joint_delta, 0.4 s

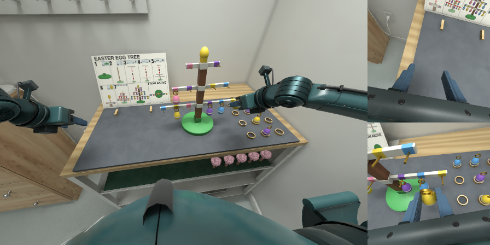R joints 102 79 -104 128 55 -51 51, 493 -289 1042, 73 14 -67, 20 -98 1, 29. L joints 72 78 -67 122 65 -71 46, 478 338 1026, 57 0 -82, -1 -100 0, 56. Torso joints 409. Base. Camera 110 -12 1340, 71 -10 -70, -14 -99 0

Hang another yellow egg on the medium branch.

R505354547502489405623471 L502500500500502499499500
